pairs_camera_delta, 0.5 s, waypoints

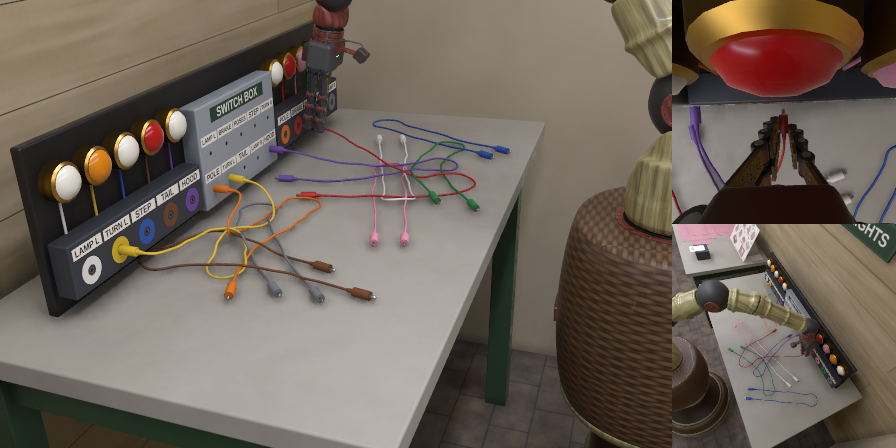R -42 -224 1598, -14 87 48, 36 -41 84, 12. Base. Camera 1331, -4 -91 -42

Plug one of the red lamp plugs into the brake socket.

position x=-9 y=+0 z=+4 rotation rx=-0.6 ry=+0.0 rz=+0.0 grip=-6 | base forward=+0 left=+0 turn_left=+0.0
